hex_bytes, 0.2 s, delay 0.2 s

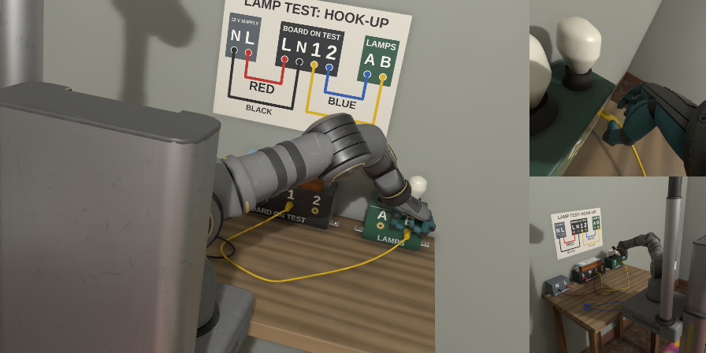R 392 546 1218, 6 92 38, 97 4 -24, 15, tips 14 20 90, 15 58 91, 6 36 60. Base. Camera 596, 5 35 93, 99 -13 0

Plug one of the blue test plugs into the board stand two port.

7FE80C7E8800800800D24800800800800800800800800800800800800
